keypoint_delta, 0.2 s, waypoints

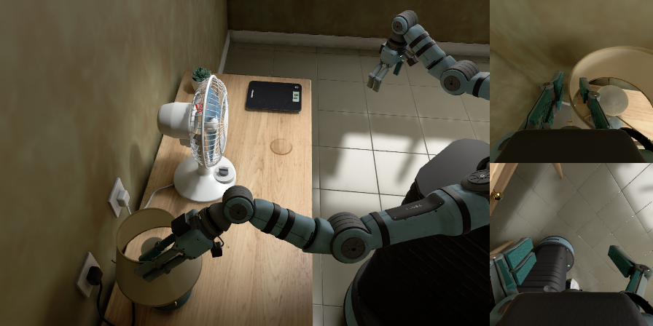R 500 888 1117, 0 100 0, 78 0 63, 120. L -202 756 354, -81 48 -32, -21 27 94, 29. Camera 1047, 0 77 64, 100 0 0

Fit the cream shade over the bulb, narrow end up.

R500500500497500497504500503 L500500500499501504501498496
